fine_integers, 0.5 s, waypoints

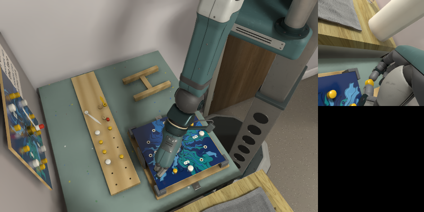R 65 592 96, 12 6 -99, -14 99 5, 3, tips 18 34 105, 18 60 108, 6 44 68. Base. Camera -119 861 840, 35 -48 -80, -81 -59 -1
6473,59212,9589,-2101,30040,844,276,1819,3418,10546,1827,5976,10764,631,4411,6797,0,0,0

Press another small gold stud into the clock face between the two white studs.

467,50287,6943,-3770,29938,957,79,1825,3544,10486,1858,5772,10675,631,4418,6816,4,0,-3
